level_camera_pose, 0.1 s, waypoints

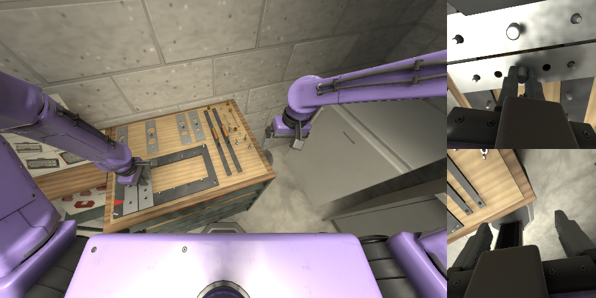R 195 433 287, 0 100 0, 100 0 0, 94. L -328 594 216, 0 100 0, 3 0 100, 14. Base. Head 0 58. Camera 631, 0 85 53, 100 0 0
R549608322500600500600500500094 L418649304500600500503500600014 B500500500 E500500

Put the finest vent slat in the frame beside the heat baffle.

L418648304500600500503500600028 E499499
